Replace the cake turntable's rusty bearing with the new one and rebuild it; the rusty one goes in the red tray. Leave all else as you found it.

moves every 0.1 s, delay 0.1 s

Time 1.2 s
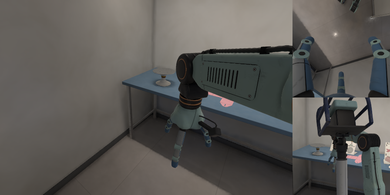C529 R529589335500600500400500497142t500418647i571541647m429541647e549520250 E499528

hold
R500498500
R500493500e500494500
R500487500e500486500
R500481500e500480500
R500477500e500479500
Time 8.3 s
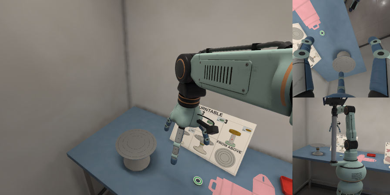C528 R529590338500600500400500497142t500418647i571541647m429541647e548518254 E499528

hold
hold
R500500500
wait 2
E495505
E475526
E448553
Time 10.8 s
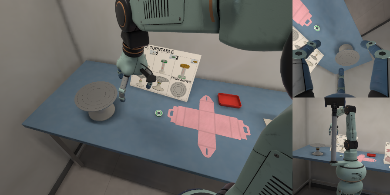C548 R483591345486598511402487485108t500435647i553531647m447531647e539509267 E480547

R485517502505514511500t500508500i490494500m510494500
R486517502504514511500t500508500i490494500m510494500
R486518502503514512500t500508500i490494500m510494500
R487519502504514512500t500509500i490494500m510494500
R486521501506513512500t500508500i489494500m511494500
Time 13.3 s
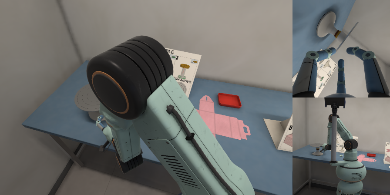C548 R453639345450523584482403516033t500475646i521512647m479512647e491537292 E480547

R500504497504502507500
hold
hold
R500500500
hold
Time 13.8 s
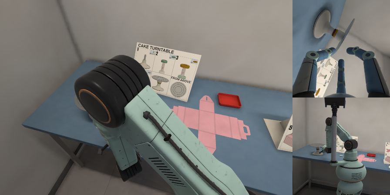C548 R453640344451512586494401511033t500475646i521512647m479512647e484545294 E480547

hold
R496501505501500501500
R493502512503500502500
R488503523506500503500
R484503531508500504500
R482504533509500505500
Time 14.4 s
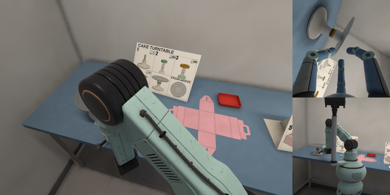C548 R449641351451505587498400504033t500475646i521512647m479512647e483550297 E480547

R482503534510500506500
R483502533510500506500
R484502530510499505500t500505500i496498500m504498500
R486502526508499504500t500508497i490494496m510494496
R489502521505500503500t500504500i497498500m503498500
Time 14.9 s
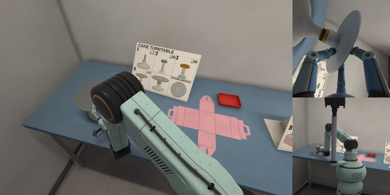C548 R440642368451484586508401486028t500478646i519511647m481511647e481564308 E480547

R492501513t500508497i489494495m511494495
R495501507t500497501i502501501m498501501
R498501504t500497502i503502502m497502502
Rt500496502
hold
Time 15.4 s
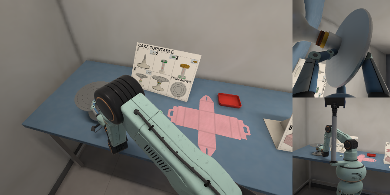C548 R436642374451480585510402483021t500480646i516509646m484509646e481569311 E480547

Rt500505500i496498500m504498500
hold
Rt500505500i495497500m505497500
Rt500505500i496497500m504497500
Rt500505500i496497500m504497500
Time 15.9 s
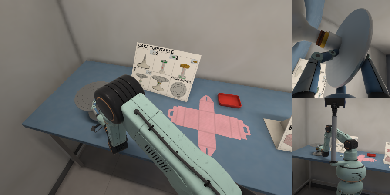C548 R436643374451480585510402483013t500485647i512507647m488507647e481569311 E480547

Rt500501500i495497500m505497500
Rt500500499i495497499m505497499
Ri494496499m506496499
R500500500t500503499i498498499m502498499
Rt500514493i485490489m515490489
Rt500525486i473483476m527483476
Rt500531479i466479465m534479465
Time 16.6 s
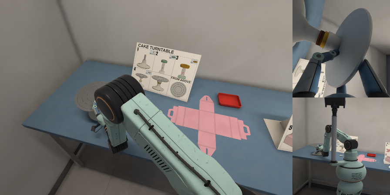C548 R436642374451481585510402483002t500487646i506504646m494505646e481569311 E480547

hold
Ri468480467m532480467
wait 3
R500499499502500501500
R500497499
R501491499503500501500i467480467
R501484499504500502500m532480468
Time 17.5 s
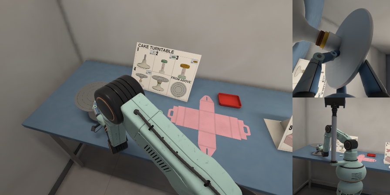C548 R436642374451480585510402482000t500488646i505504645m495504645e482569310 E480547

R501474499
R499468499503500502500i468482468
R495468499m531482469
R489471499501500501500
R477477499500500500500
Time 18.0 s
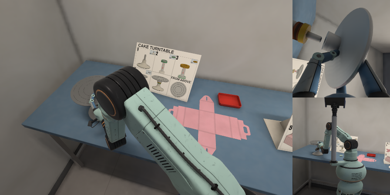C548 R435629373452477584511403480000t500487646i505503645m495503645e484561308 E480547

R466487498499499500500
R460498497498499499500
R457507496498499499500
R457515495498499499500
R460520496498499499500
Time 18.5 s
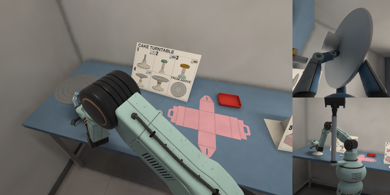C548 R415628372450482585509402485000t500487646i505503645m495503645e480559301 E480547

R460524496498499498500
R461526496498499498500
R461526496498499499500t500531479
R462525497497500499500
R462526496497499499500
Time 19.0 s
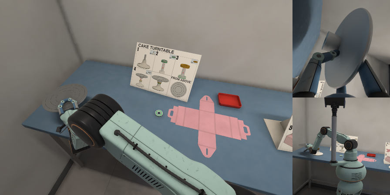C548 R393642370449489585505401491000t500487646i505503645m495503645e469574296 E480547

R465525496498499499500
R474524497497499498500
R483522498496499498500
R492519498496499498500m531481470
R498516499496500497500
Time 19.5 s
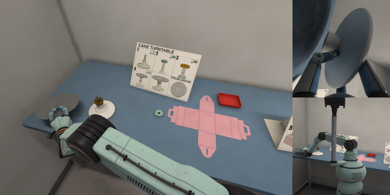C548 R379656369448498586501400499000t500487646i505503645m495503645e464590293 E480547

R501512499494500496500
R502509498493500496500
R502506498493500496500
R502506498493500496500i468481467m532481467
R502507498493500496500i468481468
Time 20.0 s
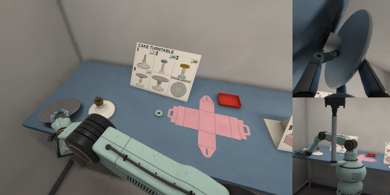C548 R379662368449513585493401512000t500488646i505504645m495504645e463588292 E480547

R501506499493500496500m532481468
R500504500494500496500
R500504500496500497500
R500503500
hold
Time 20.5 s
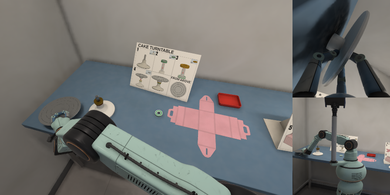C548 R379664367450524583487403521000t500487647i504504645m495504645e464584292 E480547

hold
hold
R500499500501500500500
hold
hold
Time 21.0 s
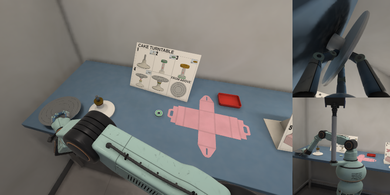C548 R379665367450523584488403519000t500487647i504503645m495503645e464585292 E480547

R500499500499500500500
R500501500498500500500
Rt500525484i475485477m525485477
Rt500508493i494495492m506495492
Rt500493499i513506500m487506500
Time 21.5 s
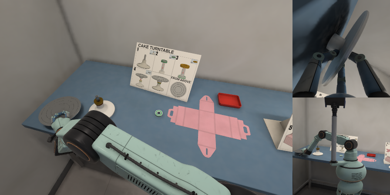C548 R379665367450523583488403520001t500487647i505503645m495504645e464585292 E480547

Rt500490500i517508502m483508502
Rt500491501
Rt500494500
R500500500t500499500i503502501m497502501
hold
